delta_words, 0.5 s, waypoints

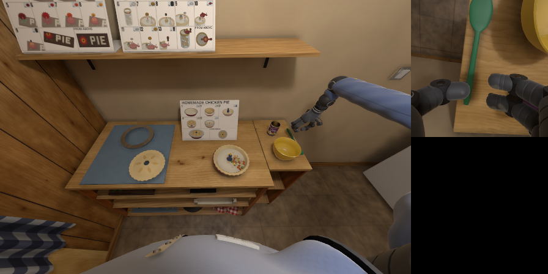R 668 729 700, -10 99 5, -99 -10 -12, 22, tips 0 -24 158, 15 21 160, -15 21 160. Base. Head 0 49. Camera 836, 0 75 66, 100 1 0

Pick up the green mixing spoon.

R right 9 down 10 near 5 tipnear 3 cw 7 tipright 6 close 1t500501501i500501500m500501501 B500500500 E500500
